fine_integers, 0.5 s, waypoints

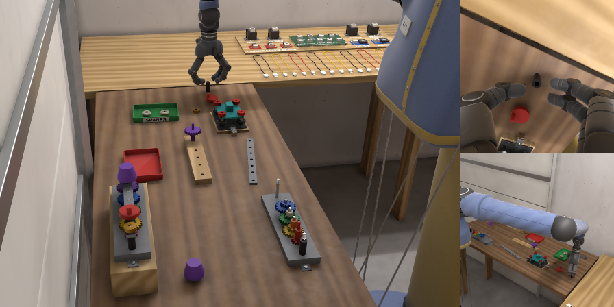R 576 -731 41, 0 0 -100, -94 -35 0, 38, tips 0 -31 158, 15 30 160, -15 29 160. Base. Camera 884 1309 915, -17 -85 -50, -98 18 2
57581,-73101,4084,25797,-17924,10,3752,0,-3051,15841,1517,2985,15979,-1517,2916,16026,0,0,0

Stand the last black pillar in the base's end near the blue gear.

57576,-73109,1602,25803,-17922,19,2388,0,-2451,15848,1517,2115,15976,-1517,1977,16023,-3,2,-1
